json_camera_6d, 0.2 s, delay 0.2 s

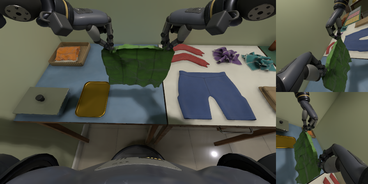R 100 -158 379, -18 37 91, -68 -71 15, 0, tips 17 41 124, 23 53 124, 6 46 125, -10 43 56, -22 42 51. L -96 -157 380, 18 37 91, -69 71 -15, 0, tips 15 -42 124, 23 -46 124, 2 -47 125, -10 -43 56, -22 -42 51. Base. Head 0 57. Camera 516, 0 -54 -84
{"right": {"position": [0.100, -0.158, 0.379], "rotation": [-0.708, 0.594, -0.382, -0.682, -0.714, 0.154], "gripper": 0.000, "thumb": [0.017, 0.041, 0.124], "index": [0.023, 0.053, 0.124], "middle": [0.006, 0.046, 0.125], "ring": [-0.010, 0.043, 0.056], "little": [-0.022, 0.042, 0.051]}, "left": {"position": [-0.096, -0.157, 0.380], "rotation": [0.704, 0.598, -0.382, -0.686, 0.712, -0.149], "gripper": 0.000, "thumb": [0.015, -0.042, 0.124], "index": [0.023, -0.046, 0.124], "middle": [0.002, -0.047, 0.125], "ring": [-0.010, -0.043, 0.056], "little": [-0.022, -0.042, 0.051]}, "base": [0.000, 0.000, 0.000], "head": [-0.001, 1.000]}

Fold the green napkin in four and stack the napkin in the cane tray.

{"right": {"position": [0.112, -0.144, 0.416], "rotation": [-0.708, 0.594, -0.383, -0.683, -0.714, 0.154], "gripper": 0.000, "thumb": [0.018, 0.068, 0.111], "index": [0.020, 0.041, 0.119], "middle": [0.004, 0.034, 0.117], "ring": [-0.011, 0.043, 0.055], "little": [-0.021, 0.041, 0.052]}, "left": {"position": [-0.084, -0.133, 0.415], "rotation": [0.704, 0.599, -0.382, -0.687, 0.711, -0.150], "gripper": 0.000, "thumb": [0.017, -0.061, 0.116], "index": [0.020, -0.038, 0.121], "middle": [0.004, -0.037, 0.120], "ring": [-0.010, -0.042, 0.056], "little": [-0.021, -0.041, 0.052]}, "base": [0.000, 0.000, 0.000], "head": [-0.001, 0.999]}
